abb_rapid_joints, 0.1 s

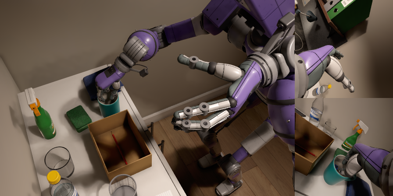R joints 75 40 -32 116 31 -90 41, 581 -193 885, 14 0 -99, 99 -1 14, 8, tips 15 31 124, 16 62 125, 6 45 64, -10 42 56. L joints 125 48 -34 122 39 -97 142, 539 204 1340, 85 -53 1, -53 -84 13, 96, tips 15 12 123, 21 -106 124, 4 -106 125, -13 -107 122. Torso joints 326. Camera 723 452 1690, -27 -56 -78, -90 44 0
T_ROB_R: MoveAbsJ [75.2,40.1,-32.2,116.0,30.7,-89.6,40.8], vmax, fine, tool0;
T_ROB_R: g_MoveTo 8.0;
T_ROB_R: Set_thumb [15.1,30.6,123.8];
T_ROB_R: Set_index [15.5,62.5,125.1];
T_ROB_R: Set_middle [6.4,44.7,63.5];
T_ROB_R: Set_ring [-10.0,42.1,55.9];
T_ROB_L: MoveAbsJ [125.1,47.9,-34.3,122.3,38.8,-97.5,142.1], vmax, fine, tool0;
T_ROB_L: g_MoveTo 96.0;
T_ROB_L: Set_thumb [15.0,12.0,123.1];
T_ROB_L: Set_index [21.1,-105.6,124.2];
T_ROB_L: Set_middle [4.0,-106.2,125.3];
T_ROB_L: Set_ring [-12.6,-106.9,121.5];
Set_torso [326.0];

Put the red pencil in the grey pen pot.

T_ROB_R: MoveAbsJ [76.2,39.9,-32.0,116.1,31.3,-90.6,40.7], vmax, fine, tool0;
T_ROB_R: g_MoveTo 9.3;
T_ROB_R: Set_thumb [15.1,29.6,123.8];
T_ROB_R: Set_index [15.5,64.2,125.1];
T_ROB_R: Set_middle [6.4,43.7,70.5];
T_ROB_R: Set_ring [-10.0,41.1,61.9];
